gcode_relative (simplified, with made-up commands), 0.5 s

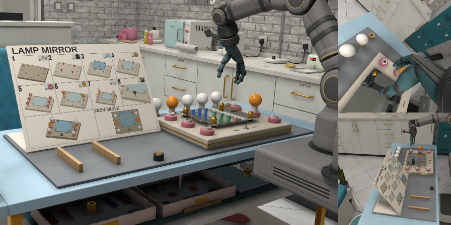R 533 -34 1006, 4 30 -95, -12 -95 -30, 66, tips 12 0 104, 20 78 105, 5 79 105. Base. Camera -549 951 1234, 80 -55 -24, -56 -83 4

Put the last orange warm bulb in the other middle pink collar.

G91 G1 X62.8 Y56.5 Z0.5 A-7.6 B-0.5 C45.2 S66.0
